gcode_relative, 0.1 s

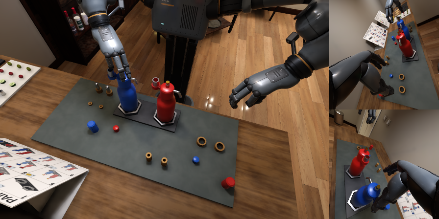R 514 -121 292, 2 2 -100, 71 70 3, 96, tips 17 -13 122, 29 105 124, 6 107 125, -13 40 67. L 539 317 308, 0 0 -100, -51 86 0, 69, tips 17 -4 124, 27 -89 125, 6 -89 125, -13 -41 66. Base. Camera 910 147 704, -54 -13 -83, -28 96 4

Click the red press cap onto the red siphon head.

T1 G91 G1 X9.3 Y-2.0 Z2.8 A0.0 B0.0 C1.5 S91.1
T1 M100 (thumb) -0.2 10.7 1.6
T1 M100 (index) 0.1 -6.8 1.2
T1 M100 (middle) 0.0 -5.5 0.0
